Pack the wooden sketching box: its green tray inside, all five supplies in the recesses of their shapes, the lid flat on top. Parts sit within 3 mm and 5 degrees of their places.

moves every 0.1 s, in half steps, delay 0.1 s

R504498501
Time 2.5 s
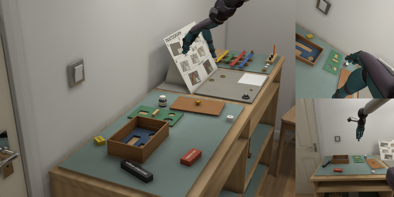C523 R545602604500600500416500554096t515488623i521606624m504606625r487607622l472604602e649514607

Rm500498500
Ri498500500m500481499r500489501l500498501
Ri496500500m500456485r500458494l502476507
Ri495500500m502445462r502437467l506446496
R502498500m502460457r503451448l507440468
Ri498500500m502484470l505463455
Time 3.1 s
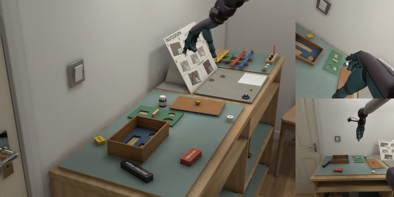C523 R545602604500600500416500554080t515488623i517606624m504560608r488561613l474575609e649514607

Rm501496487l501490465
Rm500499494l500500486
Rm500500496r500500495l500501494
Rm500500497 B502504505
B507513519
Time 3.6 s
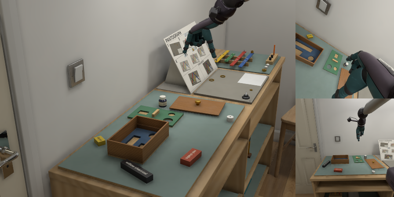C523 R545602603500600500416500554072t515488623i515605624m506543576r490540569l478538562e649514607

B514526537
B519537553
B522544562
B523545564
B522542560
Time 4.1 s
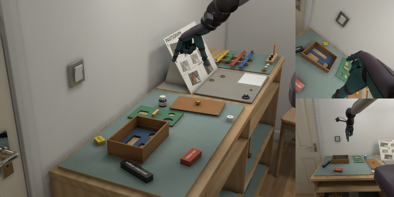C523 R532602575500600500409500541072t515488623i515606624m506543574r490540566l479539560e634514593

B518534550
B512524535
B505511517
hold
hold
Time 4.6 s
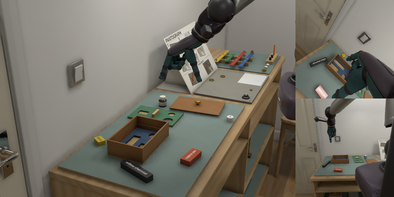C523 R522602540500600500404500526072t515488623i515606624m506543574r490540566l479539560e621513576

hold
hold
hold
hold
hold
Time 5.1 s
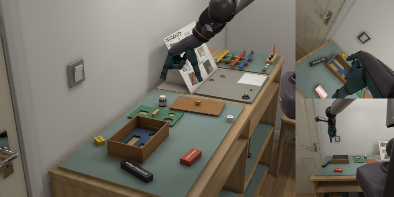C523 R522602542500600500404500527072t515488623i515606624m506543574r490540566l479539560e621514576

hold
R507522503500504500500t500505501i500496501
R509546507500506500500
R513570508500510500500t500506501i500495501
R514582510500512500500t500507502i500492502
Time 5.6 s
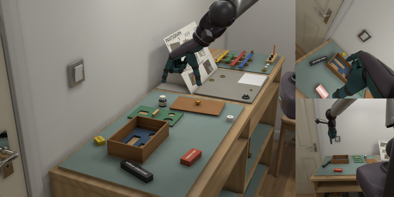C523 R523607542500600500404500529065t515492624i515601625m506543574r490540566l479539560e620514576

R516586510500514500500t500517503i500482503m500500497r500500498l500500498
R516588512500514500500t500504501i500496501m500500499r500500499l501500500
R516588510500514502500t500511501i500490501m500500498r500501498l500500499
R516588512500514502500t500494498i500505498m500500502r500500501l500500501
R516588512500512500500t500495498
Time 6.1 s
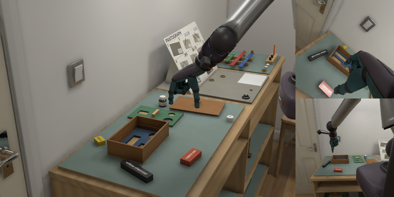C523 R526627544500600500408500539045t515506627i515587627m506543572r490540565l479539559e613517570

R518588511500512500500t500500498i500505498
R518586511500512500500t500500499i500498499
R518586513500514500500t500503500i500496500
R518586513500514500500t500504500i500495500
R521586515500514502500i500494500
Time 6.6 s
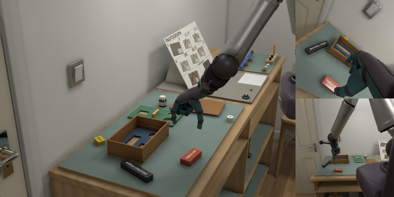C523 R529646546500600500412500548048t515503625i515589625m506543574r490540566l479539560e604523560

R523584515500514502500t500504500
R525582516500514502500t500504500i500495500e465548445
R523576517500512500500e468548451
R521568515500510500500t500503500e473544456
R516544510t500503500
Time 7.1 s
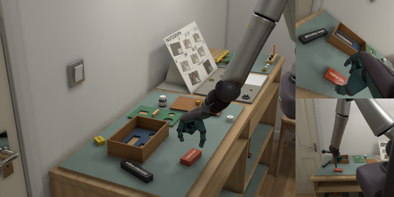C523 R533665549500600500417500556038t515509625i516582625m506543574r490540566l479539560e596533547

Rt500505500i500493500m500500499r500500499l500500499
Rt500502500i499500500m500500499r500501500l501500500
Rm500501500
Ri500503500m500500501r500500501
R500498502
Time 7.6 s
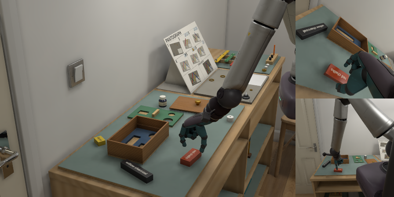C523 R535669550500600500418500558035t515513625i515581625m506544574r490541566l479539559e594537543

hold
R503498504
hold
hold
R502496502
hold
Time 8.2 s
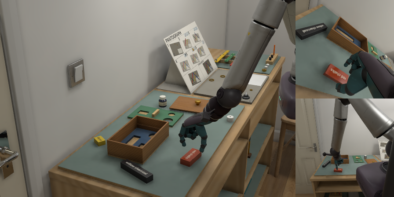C523 R535669550500600500418500558035t515513625i515581625m506544575r490540566l479539560e594537543

hold
hold
R501516504t500504500i500496500m500500499r500500499
R497532505498502500500t500508499i500492499m500500497r500500497l500500498
R497538505t500503500i500498500m500500499r499500500l499500500
R499532504t500506499i500494499m500500499r500500499l500500499
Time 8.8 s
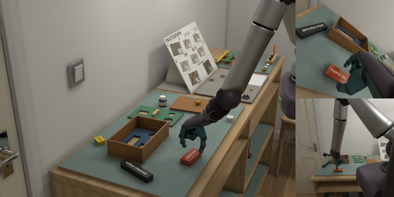C523 R534671551500600500418500558029t515516624i515577625m506544574r490540565l479539559e593539542

R501526504t500508500i500496500m500500502r500500501l500500501
R502520502t500505500r500500501
R502512502t500503501i500497501m500500501
Rt499500500i500499500
Rt500505499i500495499m500500498r500500499l500500499
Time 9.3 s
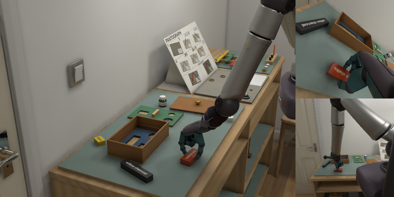C523 R534677551500600500419500558021t515522625i515573625m506543574r490540566l479539559e591543538

R502500502t501510498i501491498m500500497r500500497l501500497
Rm500500497
Rt501511498i501490498m500500497r500500497l501501497
Rt501510498m500500497r500500497
Rm500500497r500500497l500500498
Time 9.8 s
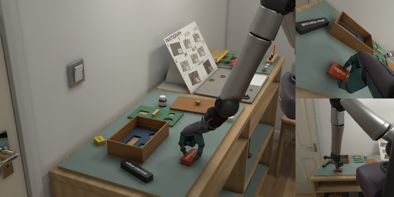C523 R534677551500600500419500558020t515523624i515572625m506544570r490540562l479540556e591544538

R504500501m500500497r500500497l500500498
hold
Rm500500497r500501497l500501498
hold
Rm500500497l500501498
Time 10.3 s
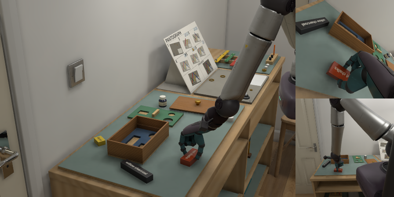C523 R534677551500600500419500558019t515524624i515572625m506544566r490540558l479540553e591544538

hold
R498488502m500501498r500501499l500501499
R493468505500500498500
R477442510495498497500
R456420517490494491500m500501500r499501499
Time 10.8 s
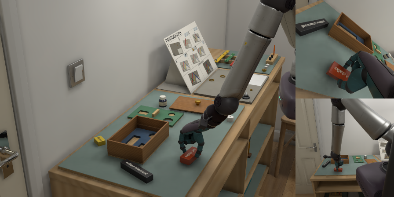C523 R533675551501600499419501558020t515524624i515572625m506544563r490541557l478542551e591542539

R433412525488492488500
R414414532486490486500
R398430535486490486500
R389452538486490486500
R381474542486490486500
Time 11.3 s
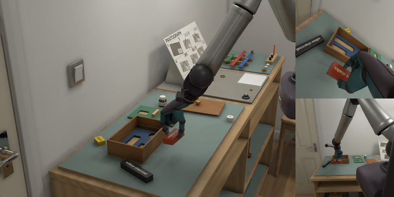C523 R516658557510599490416514553020t515524624i515572625m506545563r490542556l478542551e587532565

R378492544486490486500e427560613
R387500541486490488500
R405500536488492490500
R433500525491494493500
R466498514
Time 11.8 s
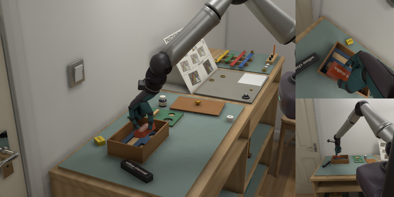C523 R491656564521596482415527545020t515524624i515572625m506545563r490542556l478542551e573544587

hold
hold
hold
hold
R502518502
R502538502500498502500
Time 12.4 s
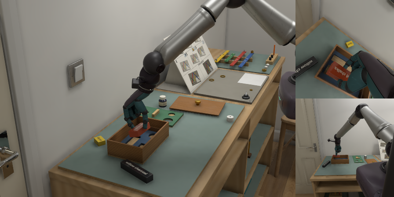C523 R489656565522596481415529544020t515524624i515572625m506545563r490542556l478542551e570547590

R502560502
R502566502
R502558502
R502544502
R502530502
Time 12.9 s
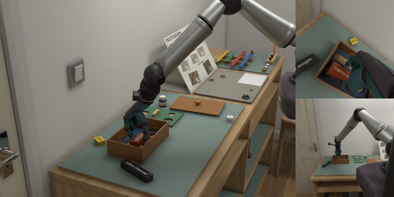C523 R488668565522596481414528544020t515524624i515572625m506545563r490542556l478542551e566553588

R502520502
R505512503502500500500
R505506505504500497500
R505502503508498497500
R502502500510498498500
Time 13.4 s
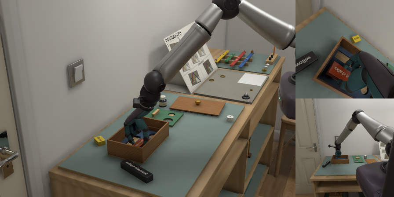C523 R489673566522596482415528544020t515524624i515572625m506545563r490542556l478542551e565556587

R500502500510498500500
R500502500509498505500
R502504502508498509500t499510498r500501500
R506504499506500511500
R506502499506500509500
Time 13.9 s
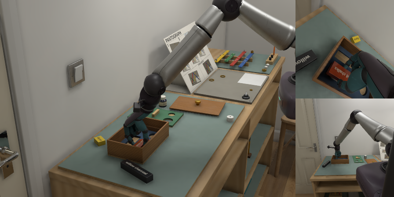C523 R488674566521597489414524544020t515523624i515572625m506545563r490542556l478542551e565556582

hold
hold
hold
R502500502t500507499i501493499
Rt500503500i500498500
